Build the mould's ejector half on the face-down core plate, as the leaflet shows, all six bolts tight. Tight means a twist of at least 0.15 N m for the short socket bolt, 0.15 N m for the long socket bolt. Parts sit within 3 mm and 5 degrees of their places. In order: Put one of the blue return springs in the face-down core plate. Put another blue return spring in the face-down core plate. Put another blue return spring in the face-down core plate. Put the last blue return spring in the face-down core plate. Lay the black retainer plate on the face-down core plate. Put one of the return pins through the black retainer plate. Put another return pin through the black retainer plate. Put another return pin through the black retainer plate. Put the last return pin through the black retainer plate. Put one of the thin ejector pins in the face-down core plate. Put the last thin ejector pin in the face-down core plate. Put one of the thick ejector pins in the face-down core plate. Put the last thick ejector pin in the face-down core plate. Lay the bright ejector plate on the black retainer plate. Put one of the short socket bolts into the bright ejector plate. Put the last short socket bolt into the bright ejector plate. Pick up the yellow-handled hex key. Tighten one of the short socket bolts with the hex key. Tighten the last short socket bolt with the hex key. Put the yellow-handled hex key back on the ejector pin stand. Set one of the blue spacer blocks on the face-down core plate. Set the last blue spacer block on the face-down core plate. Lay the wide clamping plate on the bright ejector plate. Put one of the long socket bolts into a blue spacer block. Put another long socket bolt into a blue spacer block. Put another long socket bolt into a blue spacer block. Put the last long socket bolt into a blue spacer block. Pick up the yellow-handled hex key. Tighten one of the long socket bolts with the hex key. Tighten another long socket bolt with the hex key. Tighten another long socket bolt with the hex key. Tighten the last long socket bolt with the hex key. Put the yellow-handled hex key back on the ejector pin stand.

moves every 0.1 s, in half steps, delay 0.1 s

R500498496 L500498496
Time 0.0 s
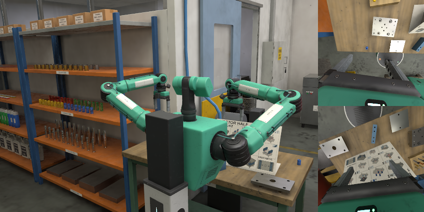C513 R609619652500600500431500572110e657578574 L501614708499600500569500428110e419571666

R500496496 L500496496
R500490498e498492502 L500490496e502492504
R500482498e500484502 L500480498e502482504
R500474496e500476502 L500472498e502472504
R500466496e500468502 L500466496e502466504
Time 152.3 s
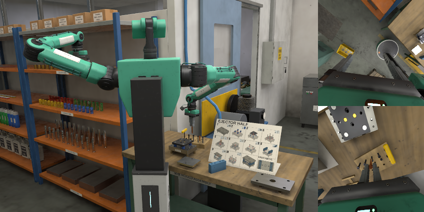C513 R558658747501600500434501575012e617554694 L369541697499600499599500489110e338504611

R439492406e496492504
R443492410e493498507
R448492415
R453494425
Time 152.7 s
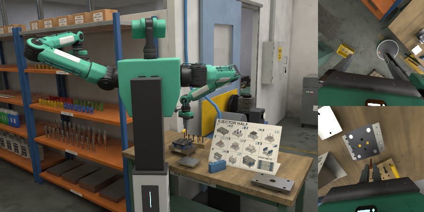C513 R543656725501600500434501575012e616553695 L369541697499600499599500489110e338504611

R463500438
R472508453
R485514472
R494516487
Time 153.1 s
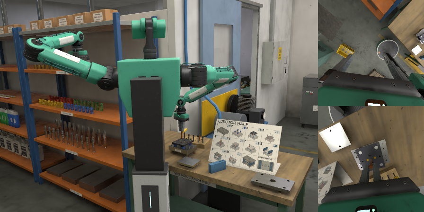C513 R535657713501600500434501575012e614556696 L369541697499600499599500489110e338504611

R499514494
hold
R502502498
hold
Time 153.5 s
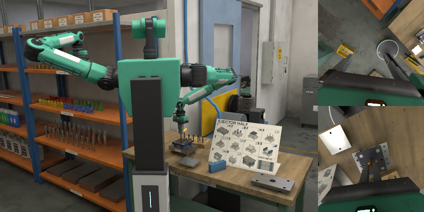C513 R534659713501600499434501575012e613558697 L369541697499600499599500489110e338504611

hold
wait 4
R502500498
R502504498500500502500
R502510498
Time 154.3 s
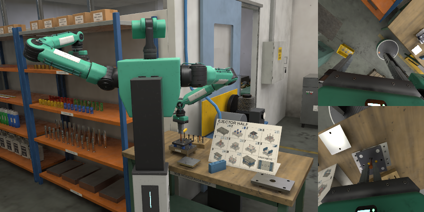C513 R534660713501600500434501575012e613558697 L369541697499600499599500489110e338504611

R502510498
R502510498
R502510498502500500500
R502510498
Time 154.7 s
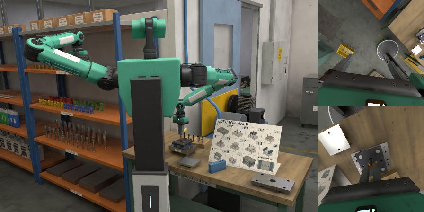C513 R534662713500600500434500575012e613560696 L369541697499600499599500489110e338504611

R502510496
R502510498
R502510498
R502510498
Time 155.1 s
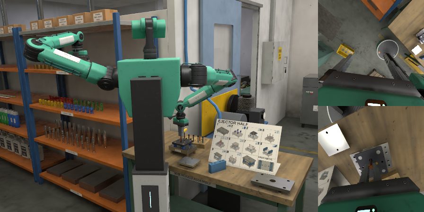C513 R534665713500600500434500575012e612562697 L369541697499600499599500489110e338504611

R502510498
R500510498
R500510498
R502510498
